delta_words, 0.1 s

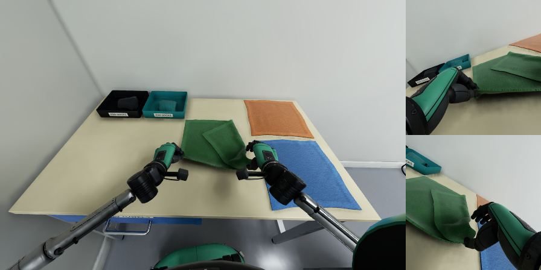R 185 471 319, -9 91 40, 13 -39 91, 50, tips 15 14 124, 21 80 125, 4 79 125, -13 80 122, -27 82 109. L -82 485 331, 32 85 41, 10 40 -91, 0, tips 15 -46 125, 23 -54 127, 2 -49 126, -12 -47 121, -28 -49 109. Base. Head -8 42. Camera 1328, 1 73 68, 100 -1 0

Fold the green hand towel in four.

R right 15 up 11 tipnear 2 ccw 1 close 1t500500500i500500500m500500500r500500500l500500500 L right 0 tipaway 0 open 1t507458475i495529486m503514492r500500500l500500500 B500500500
